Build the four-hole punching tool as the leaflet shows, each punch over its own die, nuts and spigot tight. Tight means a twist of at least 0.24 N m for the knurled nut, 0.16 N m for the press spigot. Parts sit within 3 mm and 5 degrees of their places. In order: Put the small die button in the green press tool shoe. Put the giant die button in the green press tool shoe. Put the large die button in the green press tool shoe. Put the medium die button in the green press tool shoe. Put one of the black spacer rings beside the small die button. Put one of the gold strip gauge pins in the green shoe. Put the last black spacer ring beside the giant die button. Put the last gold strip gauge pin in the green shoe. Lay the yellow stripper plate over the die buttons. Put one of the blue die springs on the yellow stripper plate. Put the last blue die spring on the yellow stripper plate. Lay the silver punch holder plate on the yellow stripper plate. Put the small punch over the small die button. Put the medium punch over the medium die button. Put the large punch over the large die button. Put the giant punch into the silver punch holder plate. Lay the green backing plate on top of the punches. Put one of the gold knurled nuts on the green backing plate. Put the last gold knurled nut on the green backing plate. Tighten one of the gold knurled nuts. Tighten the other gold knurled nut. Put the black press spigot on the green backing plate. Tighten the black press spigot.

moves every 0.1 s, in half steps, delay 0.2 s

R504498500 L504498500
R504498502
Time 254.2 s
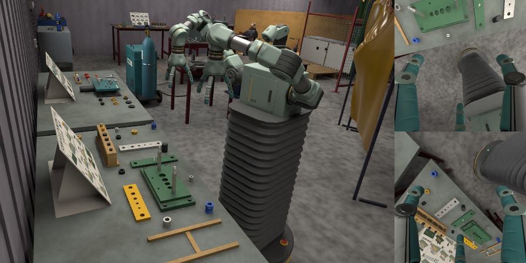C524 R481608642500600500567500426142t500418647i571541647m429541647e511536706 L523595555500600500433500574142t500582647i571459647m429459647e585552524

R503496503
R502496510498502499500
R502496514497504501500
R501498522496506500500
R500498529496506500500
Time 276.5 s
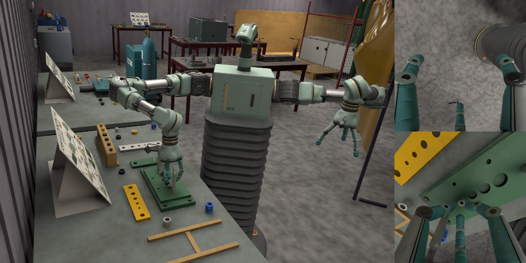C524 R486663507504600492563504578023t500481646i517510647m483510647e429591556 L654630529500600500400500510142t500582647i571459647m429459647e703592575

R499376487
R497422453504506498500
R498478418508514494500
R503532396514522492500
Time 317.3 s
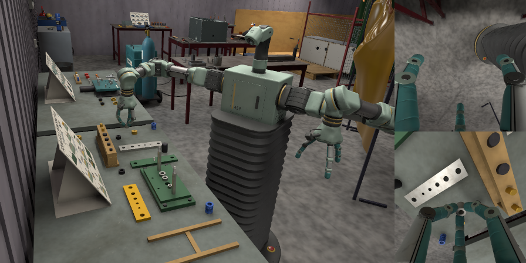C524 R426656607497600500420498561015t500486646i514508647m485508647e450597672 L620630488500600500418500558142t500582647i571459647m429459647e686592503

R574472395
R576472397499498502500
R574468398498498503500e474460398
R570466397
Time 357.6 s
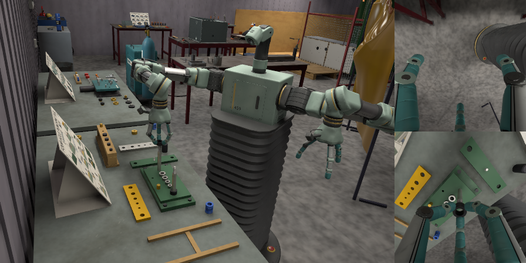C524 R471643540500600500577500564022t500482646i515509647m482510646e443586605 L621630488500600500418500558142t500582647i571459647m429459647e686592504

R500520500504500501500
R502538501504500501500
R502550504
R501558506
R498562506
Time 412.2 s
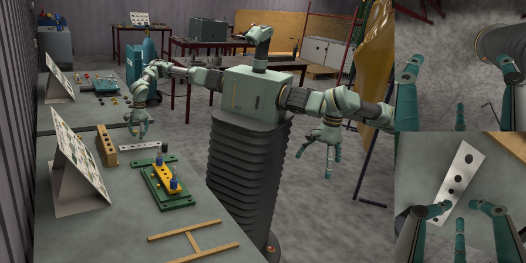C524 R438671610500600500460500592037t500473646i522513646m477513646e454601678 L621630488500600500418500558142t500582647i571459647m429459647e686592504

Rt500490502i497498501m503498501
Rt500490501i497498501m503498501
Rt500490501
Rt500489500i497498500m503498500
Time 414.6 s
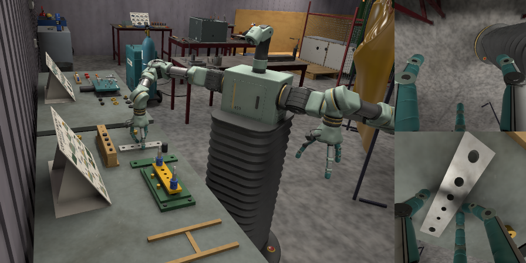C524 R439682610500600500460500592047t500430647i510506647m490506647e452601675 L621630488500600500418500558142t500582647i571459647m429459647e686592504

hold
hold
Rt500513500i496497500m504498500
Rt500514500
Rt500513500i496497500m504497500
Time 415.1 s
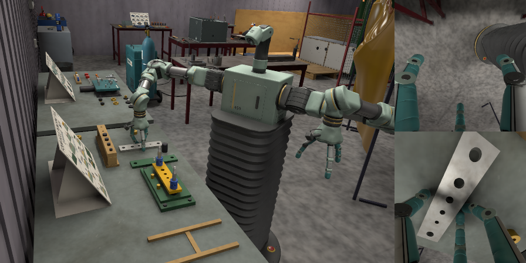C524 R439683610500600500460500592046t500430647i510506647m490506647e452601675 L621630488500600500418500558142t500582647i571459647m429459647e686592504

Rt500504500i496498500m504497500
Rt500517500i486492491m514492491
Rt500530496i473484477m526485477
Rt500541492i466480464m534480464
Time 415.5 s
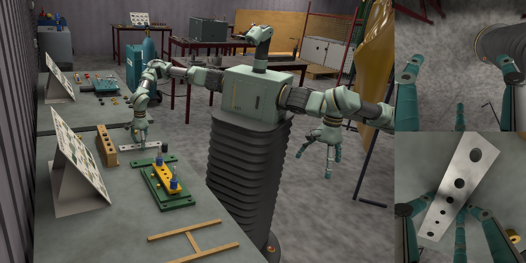C524 R439683610500600500460500592035t500440647i506504648m493504648e452601675 L621630488500600500418500558142t500582647i571459647m429459647e686592504

Rm533481466
hold
Ri467480466
hold
hold
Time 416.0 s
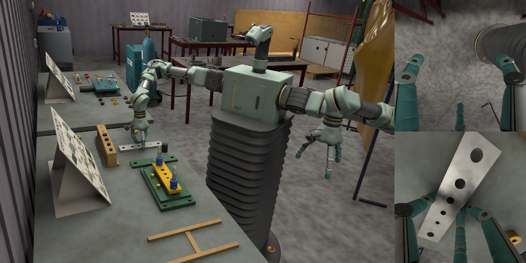C524 R439683609500600500460500592031t500442646i504504646m495504646e452601675 L621630488500600500418500558142t500582647i571459647m429459647e686592504

R501482506
R499462504
R500426503
R500392500499498502500
R505360504
R510348497
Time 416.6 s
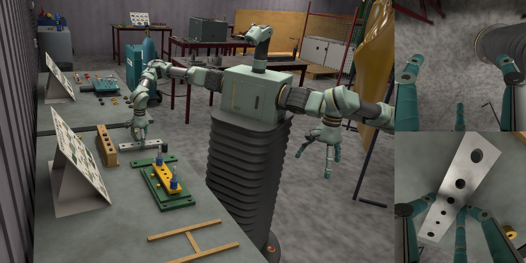C524 R439677610500600501460499592031t500443646i504504646m495504646e453600678 L620629488500600500418500558142t500582647i571459647m429459647e686592504

R522354471498506499500
R536374439498514499500
R551408406500528500500
R562440389500540500500e450450394
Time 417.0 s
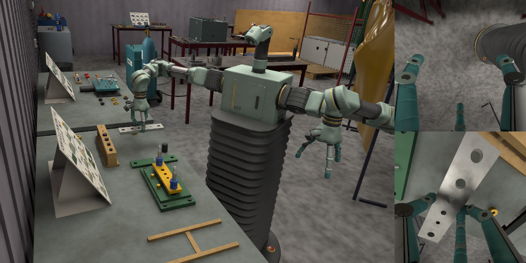C524 R441653608500600501461499592031t500443646i504504646m495504646e452597675 L620629488500600500418500558142t500582647i571459647m429459647e686592504

R563468387498552499500e456452389
R560480395498556499500e464460388
R554484405497560500500e472470394
R551484413497560500500e478482400
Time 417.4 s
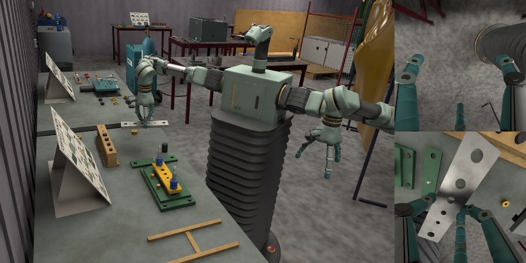C524 R450644589500600502485498599031t500443646i504504646m495504646e444589656 L620630488500600500418500558142t500582647i571459647m429459647e686592504

R548484416496560499500e485482404
R548482416496560499500
R549480415497560500500
R549478415497560500500
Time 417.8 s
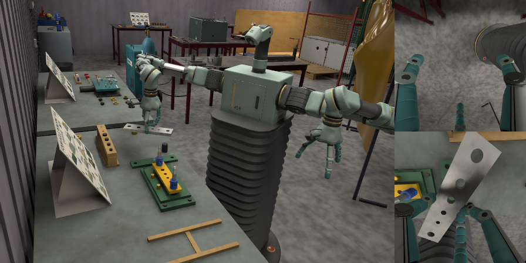C524 R459643573500600502522498598031t500443646i504504646m495504646e440586638 L620630488500600500418500558142t500582647i571459647m429459647e686592504

R549482415497560500500
R548484416497560500500
R551484416497558500500
R554482413497558500500
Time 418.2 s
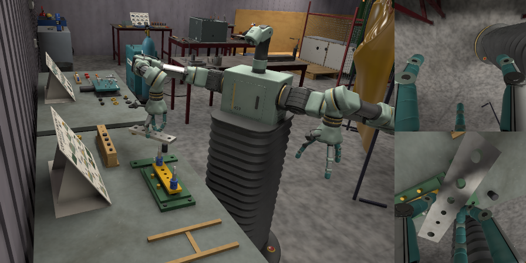C524 R467642557501600502556498583031t500443646i504504646m495504646e440585619 L620630488500600500418500558142t500582647i571459647m429459647e686592504

R559482402496556502500
R565484391498552503500
R563486390499542502500
R557490398499532502500
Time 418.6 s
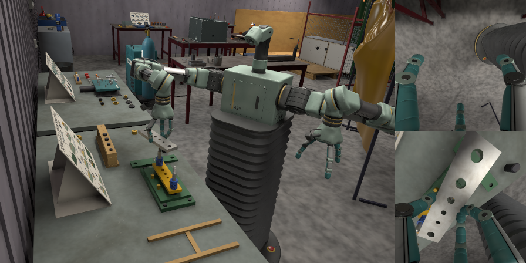C524 R477640540501600501581498558031t500443646i504504646m495504646e445585599 L620630488500600500418500558142t500582647i571459647m429459647e686592504

R543498427497520500500
R527504458
R511502486
hold
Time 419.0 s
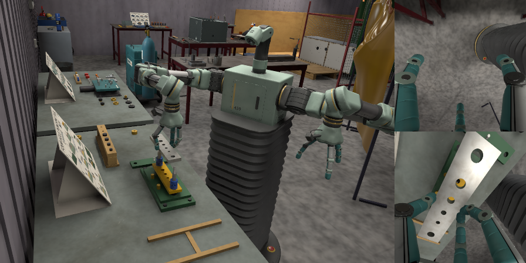C524 R486641523502600502591498542031t500443646i504504646m495504646e452586584 L621630487500600500418500558142t500582647i571459647m429459647e686592504

R500492503
R500492503498500503500
hold
hold
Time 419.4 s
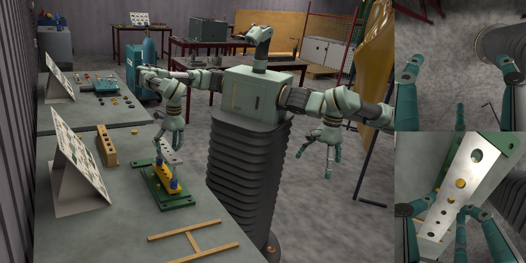C524 R487642522502600501591498542031t500443646i504504646m495504646e452587583 L621630488500600500418500558142t500582647i571459647m429459647e686592504

hold
hold
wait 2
R499490504
R498490506
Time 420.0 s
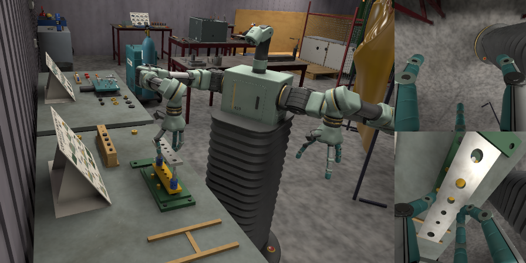C524 R487642522502600500591498542031t500443646i504504646m495504646e452587583 L621630488500600500418500558142t500582647i571459647m429459647e686592504

hold
hold
R499490504498500503500
hold
hold
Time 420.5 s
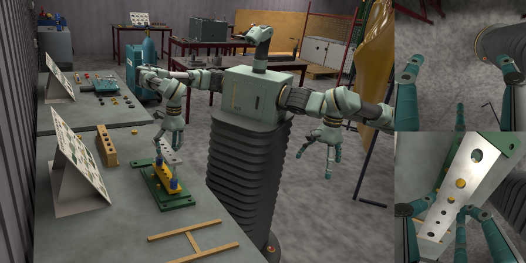C524 R487642522502600501591498542031t500443646i504504646m495504646e452587583 L621630488500600500418500558142t500582647i571459647m429459647e686592504

R502494501499500504500
R504500501
R504504501501498506500
R506506502
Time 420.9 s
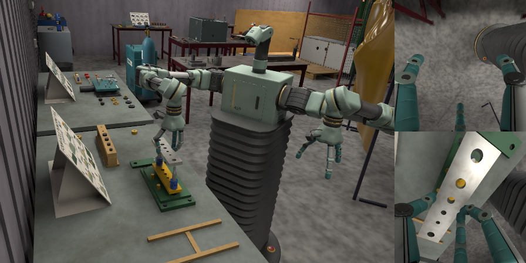C524 R487642522501600500591499542031t500443646i504504646m495504646e452587583 L621630488500600500418500558142t500582647i571459647m429459647e686592504

R505510504499500504500
R502518504
R499528504
R498536503
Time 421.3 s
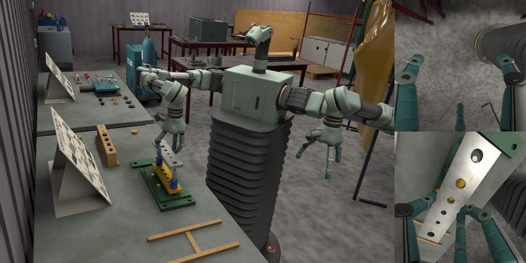C524 R487645521499600501591501542031t500443646i504504646m495504646e452589582 L621630488500600500418500558142t500582647i571459647m429459647e686592504

R499540502
R500540503
R499536504
R500530503
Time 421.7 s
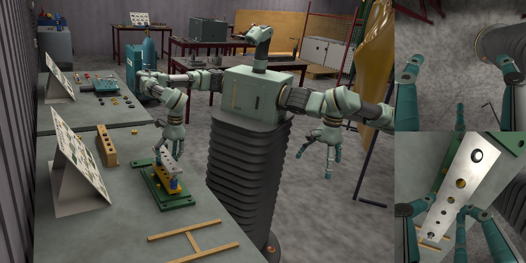C524 R487653521499600501591501542031t500443646i504504646m495504646e452594582 L621630488500600500418500558142t500582647i571459647m429459647e686592504

R500514503
hold
hold
hold
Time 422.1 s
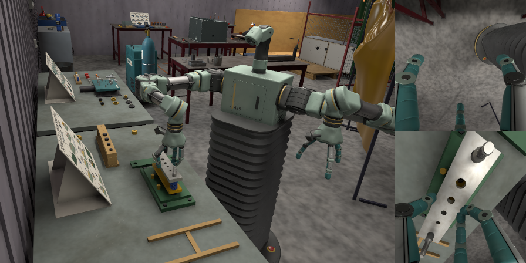C524 R487660521499600501591501542031t500443646i504504646m495504646e452598582 L621630488500600500418500558142t500582647i571459647m429459647e686592504

R499496504500500500500t500533496i475484478m525484479
Rt500518500i490492492m510493492
Rt500498504i527514507m473514507
Rt500481502i558531503m447528505
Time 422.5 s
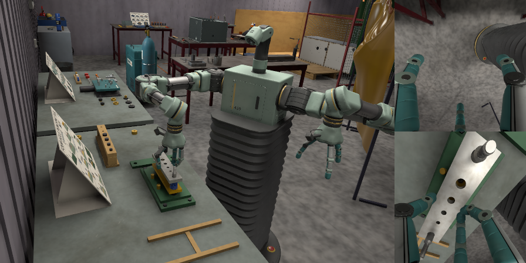C524 R487660521499600501591500542032t500443647i505505646m495505646e452598582 L621630488500600500418500558142t500582647i571459647m429459647e686592504

Rt500478500m445529503
Ri539521497m462521497
Rt500491498i522512494m476514493
Rt500495498
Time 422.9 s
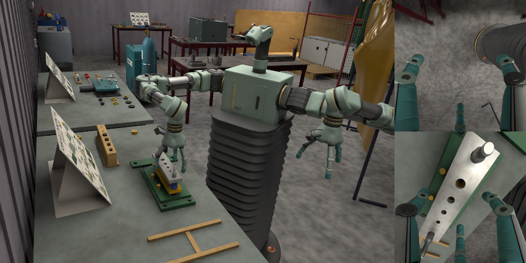C524 R487659521499600501591501542125t500423648i559534651m443533651e452598582 L621630488500600500418500558142t500582647i571459647m429459647e686592504

Rt500496499i507504497
R500498503t500497499
hold
R500494503t500509500i496498500m505497500
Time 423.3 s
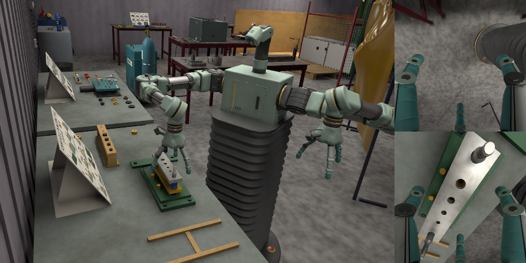C524 R487659521499600501591501542142t500417647i570541647m430541647e452598582 L621630488500600500418500558142t500582647i571459647m429459647e686592504

R498478503t500514500i490494500m510494500
R496454505t500512500m510494500
R495420506t500509499i492495499m509495499
R485406514t500506500i491495499m509495500
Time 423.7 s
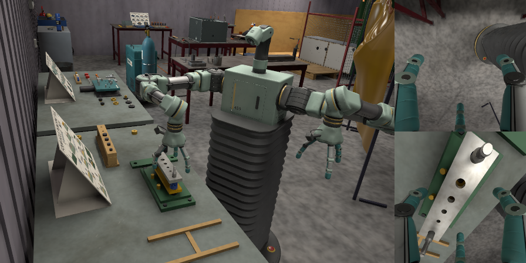C524 R487658521499600501591501542130t500428647i563537647m437536647e452597582 L621630488500600500418500558142t500582647i571459647m429459647e686592504

R454420528500504500500t500505500i491495500m510494500
R421452545500510500500t500505500i490494500m510494500
R394486558500518500500t500506500i490494500m510494500
R383508565498522499500t500508500i490494500m510494500
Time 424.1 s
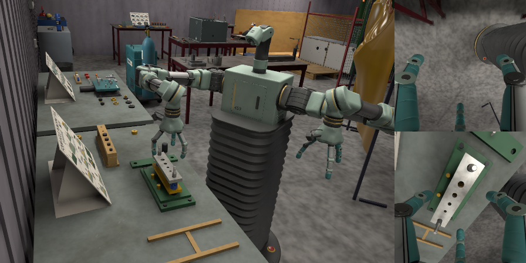C524 R480643525498600501592501540105t500437647i552530647m450529647e449587588 L621630488500600500418500558142t500582647i571459647m429459647e686592504

R380520562498528499500t500508500i490494500m510494499
R383526559500532500500t500509500i490494496m510494495
R385526559500534500500t500508500i490494492m510494491
R387526560500534500500t500508500i489494487m511494487
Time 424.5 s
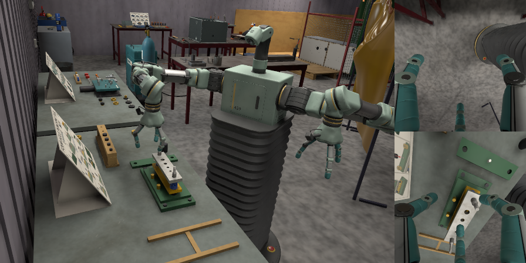C524 R459646536499600500597500525079t500446647i539522646m462522645e443589604 L621630488500600500418500558142t500582647i571459647m429459647e686592504

R386522562500534500500t500511495i490494490m510494491
R385522563500532500500t500512492i490495494m509495495
R385522563500528500500t500511489i491495497m509495498
R389528561499522502500t500513490i494497499m505497499
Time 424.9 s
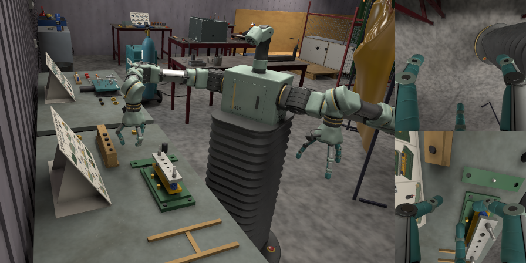C524 R439650546500600500600500504050t500460642i526515634m475514633e440592617 L621630488500600500418500558142t500582647i571459647m429459647e686592504

R398534556499516502500t500510494i495497500m504497500
R412538546499512502500t500508497i497498500
R440538530t500505499m502499500
R467534517t500504500
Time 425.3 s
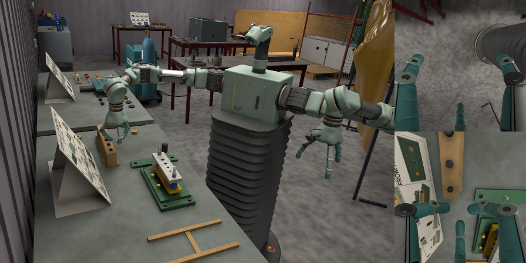C524 R420656556500600500600500492031t500473633i519511633m481511633e439595624 L621630488500600500418500558142t500582647i571459647m429459647e686592504

R488522506t500504500
R498508503t500504500i498499499m502499499
Rt500501500i499500500m501500500
Rt500501500i501500500m500501500
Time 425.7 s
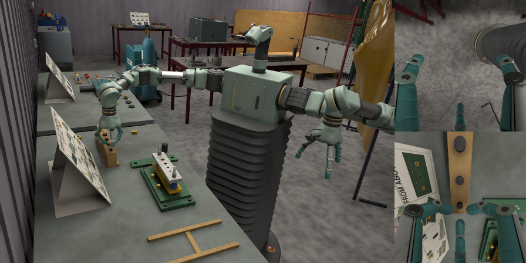C524 R415662558500600500600500491026t500478633i518510633m482510633e439598625 L621630488500600500418500558142t500582647i571459647m429459647e686592504

Ri501500500m499501500
Rm499500500
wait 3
R503498500
hold
R503498500
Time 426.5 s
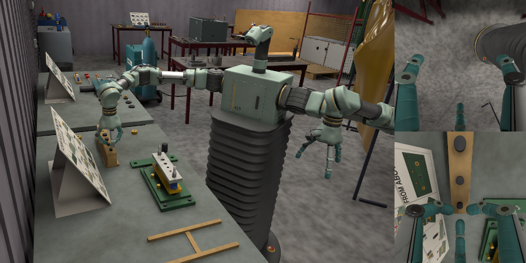C524 R416661558500600500600500491026t500479633i518510632m482510633e439598625 L621630488500600500418500558142t500582647i571459647m429459647e686592504

hold
hold
R500504503
R500512503
R499526502501500498500
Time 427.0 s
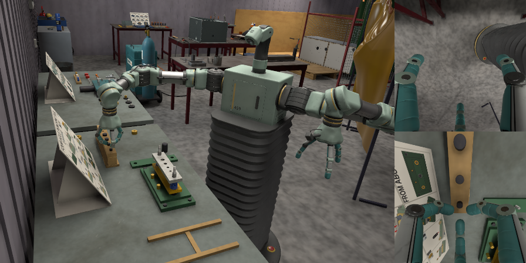C524 R416662558500600500600500491026t500479633i518510632m482510633e439598625 L621630488500600500418500558142t500582647i571459647m429459647e686592504

R497534500
R497534500
R497528500
R499516502
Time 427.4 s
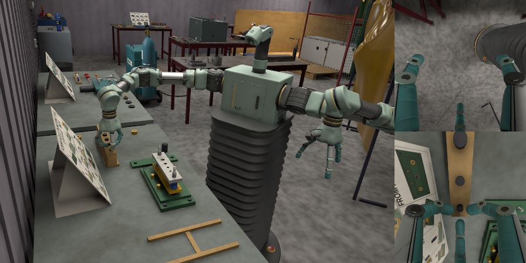C524 R415667558500600500600500491026t500479633i518510632m482510633e439600623 L621630488500600500418500558142t500582647i571459647m429459647e686592504

R500506503
hold
Ri500501501
hold
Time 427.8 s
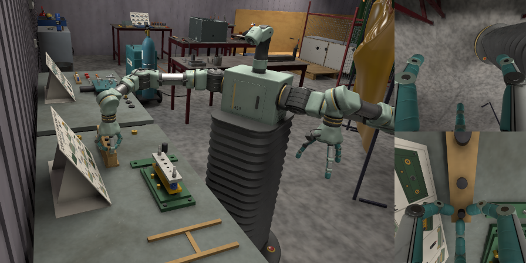C524 R415669557500600500600500491026t500479632i518510632m482510632e439602623 L621630488500600500418500558142t500582647i571459647m429459647e686592504

Rt500504501i497499501m503498501
Ri496498501m504498501
Rt500504500
Rt500504500i496498500m504498500
Rt500504500i496497500m504498500
